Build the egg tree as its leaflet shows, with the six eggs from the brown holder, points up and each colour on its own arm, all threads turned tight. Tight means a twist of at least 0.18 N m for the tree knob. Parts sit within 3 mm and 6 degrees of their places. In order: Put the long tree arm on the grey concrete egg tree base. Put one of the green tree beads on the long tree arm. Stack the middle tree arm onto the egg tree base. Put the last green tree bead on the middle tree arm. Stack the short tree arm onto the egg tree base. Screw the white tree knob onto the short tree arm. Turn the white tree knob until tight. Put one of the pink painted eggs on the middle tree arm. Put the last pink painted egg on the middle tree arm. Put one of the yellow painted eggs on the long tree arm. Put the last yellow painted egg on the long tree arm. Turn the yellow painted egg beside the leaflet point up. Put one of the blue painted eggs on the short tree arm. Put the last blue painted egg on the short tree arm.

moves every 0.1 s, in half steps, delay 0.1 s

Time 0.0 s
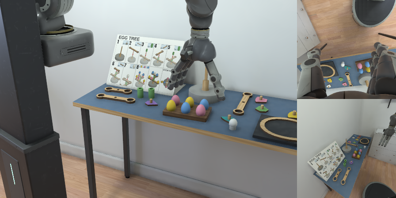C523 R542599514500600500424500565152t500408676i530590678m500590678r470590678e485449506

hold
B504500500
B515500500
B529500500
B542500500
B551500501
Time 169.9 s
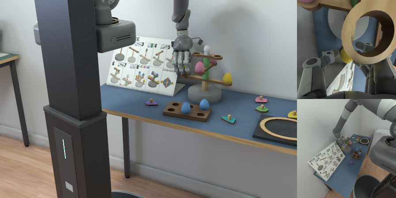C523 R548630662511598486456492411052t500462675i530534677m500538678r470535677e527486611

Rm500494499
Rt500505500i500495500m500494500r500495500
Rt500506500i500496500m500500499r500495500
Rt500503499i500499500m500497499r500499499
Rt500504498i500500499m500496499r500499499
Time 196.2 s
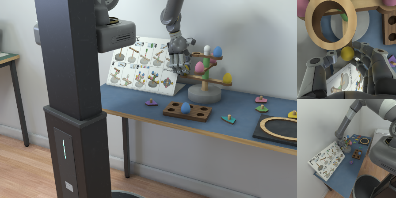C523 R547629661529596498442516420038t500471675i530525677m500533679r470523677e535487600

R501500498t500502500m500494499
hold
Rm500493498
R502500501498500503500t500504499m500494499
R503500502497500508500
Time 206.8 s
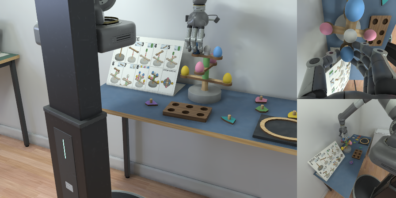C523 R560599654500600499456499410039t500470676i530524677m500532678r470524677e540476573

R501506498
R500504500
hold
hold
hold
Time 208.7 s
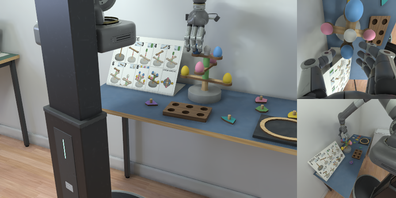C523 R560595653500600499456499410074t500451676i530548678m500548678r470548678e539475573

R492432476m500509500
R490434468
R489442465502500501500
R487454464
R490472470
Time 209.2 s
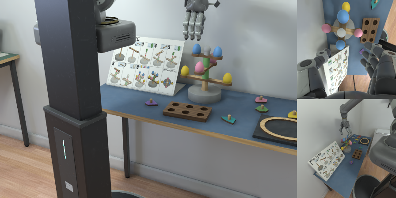C523 R557578645500600500456500410099t500438676i530560678m500560678r470560678e533463563

R494488480
R498498492
hold
hold
hold
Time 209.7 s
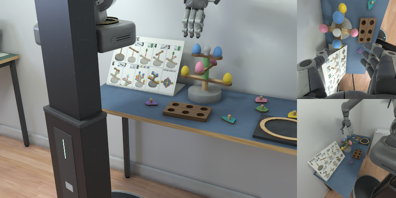C523 R556575642500600500456500410099t500438676i530560678m500560678r470560678e530459559

hold
R498500499
hold
R500500500
hold
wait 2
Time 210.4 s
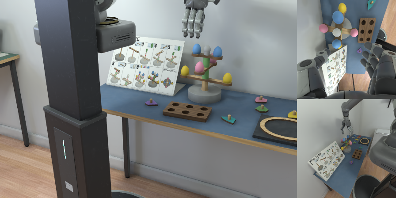C523 R556575642500600500456500410099t500438676i530560678m500560678r470560678e530459559

hold
hold
hold
hold
hold
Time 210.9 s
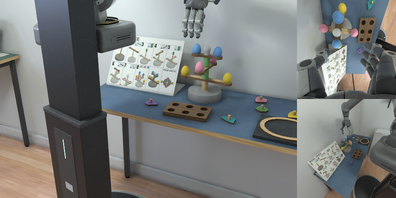C523 R556575642500600500456500410099t500438676i530560678m500560678r470560678e530459559

done
